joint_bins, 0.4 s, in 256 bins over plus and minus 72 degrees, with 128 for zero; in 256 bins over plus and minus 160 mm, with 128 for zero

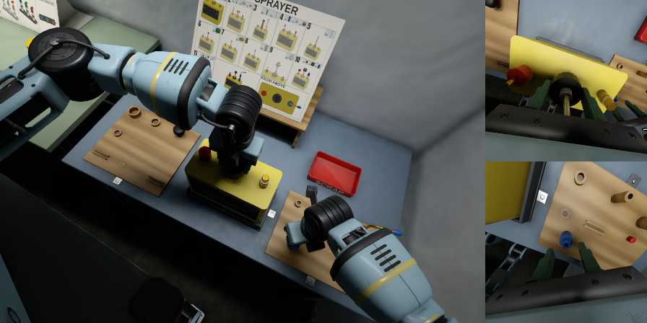R joints 115 62 -109 116 81 -72 14, 433 -305 89, -1 0 -100, 66 -75 -1, 46. L joints 122 0 -95 80 -84 86 -92, 481 -70 206, 0 1 -100, 16 -99 -1, 56. Torso joints 406. Base. Camera 222 -203 769, 43 19 -88, 49 -87 6

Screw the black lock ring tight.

128 128 128 128 128 128 128 106 127 128 130 128 126 129 85 107 128 128 128 128
